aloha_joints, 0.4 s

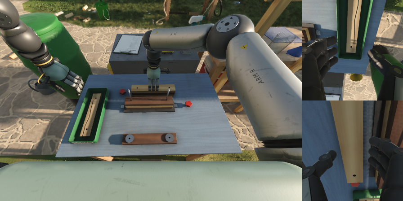R joints 101 -2 -124 61 -64 26 -25, 625 -12 103, -1 0 -100, -100 -2 1, 64, tips 0 -42 144, 23 40 146, 0 40 146, -23 40 146. L joints 137 61 -130 114 -84 19 48, 460 376 253, 0 0 -100, -3 100 0, 60, tips 0 40 145, 23 -38 147, 0 -38 147, -23 -37 147. Torso joints 761. Base. Head 0 56. Camera 127 3 655, 56 0 -83, 0 -100 0
[2.392, 1.071, -2.275, 1.992, -1.461, 0.338, 0.839, 0.47, 0.000, 0.040, 0.145, 0.023, -0.038, 0.147, 0.000, -0.038, 0.147, -0.023, -0.037, 0.147, 1.769, -0.037, -2.173, 1.071, -1.109, 0.460, -0.432, 0.51, 0.000, -0.042, 0.144, 0.023, 0.040, 0.146, 0.000, 0.040, 0.146, -0.023, 0.040, 0.146, 0.761, 0.000, 0.000, 0.000, 0.000, 0.976]

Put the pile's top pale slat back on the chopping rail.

[2.391, 1.071, -2.275, 1.992, -1.461, 0.339, 0.839, 0.48, 0.000, 0.040, 0.145, 0.023, -0.037, 0.147, 0.000, -0.037, 0.147, -0.023, -0.037, 0.147, 1.750, -0.040, -2.180, 1.060, -1.095, 0.446, -0.433, 0.51, 0.000, -0.042, 0.144, 0.023, 0.040, 0.146, 0.000, 0.040, 0.147, -0.023, 0.040, 0.146, 0.761, 0.000, 0.000, 0.000, 0.000, 0.976]
